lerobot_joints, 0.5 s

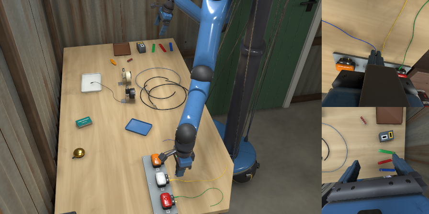R joints -5 -6 130 0 -104 150, 434 -185 194, 34 3 -94, 54 -82 17, 94. L joints 90 24 65 3 -87 120, 91 721 40, 5 3 -100, -50 87 0, 4. Torso joints 758. Base. Camera -36 1512 1081, 20 -73 -65, -96 -27 1
{"right_j1.pos": -5.0, "right_j2.pos": -6.5, "right_j3.pos": 130.5, "right_j4.pos": -0.1, "right_j5.pos": -104.1, "right_j6.pos": 150.1, "right_grip.pos": 100, "left_j1.pos": 90.0, "left_j2.pos": 24.2, "left_j3.pos": 64.6, "left_j4.pos": 3.0, "left_j5.pos": -87.2, "left_j6.pos": 119.6, "left_grip.pos": 5, "t1.pos": 758.1, "forward.pos": 0.0, "left.pos": 0.0, "turn_left.pos": 0.0}

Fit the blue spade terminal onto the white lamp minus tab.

{"right_j1.pos": -5.0, "right_j2.pos": -6.5, "right_j3.pos": 130.5, "right_j4.pos": -0.1, "right_j5.pos": -104.1, "right_j6.pos": 150.1, "right_grip.pos": 100, "left_j1.pos": 88.1, "left_j2.pos": 26.1, "left_j3.pos": 61.1, "left_j4.pos": 2.5, "left_j5.pos": -85.6, "left_j6.pos": 121.0, "left_grip.pos": 0, "t1.pos": 758.1, "forward.pos": 0.1, "left.pos": -0.1, "turn_left.pos": 0.0}
